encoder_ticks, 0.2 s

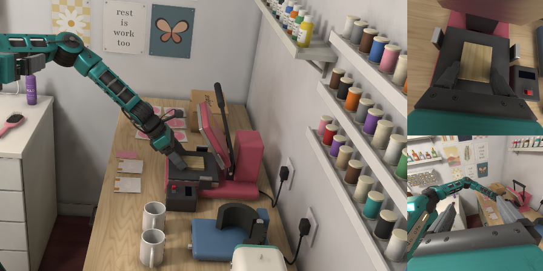R joints 60 29 -9 124 -73 78 -5, 334 -58 530, 5 98 -20, 100 -4 6, 94. L joints 86 45 -122 65 -118 23 57, 659 396 79, 66 8 -74, 12 -99 0, 70. Torso joints 161. Camera 727 -907 869, -1 88 -47, 99 7 11
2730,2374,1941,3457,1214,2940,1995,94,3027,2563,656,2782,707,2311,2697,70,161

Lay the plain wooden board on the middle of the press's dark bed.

2730,2374,1941,3457,1214,2940,1995,94,3027,2563,656,2782,707,2311,2697,86,161
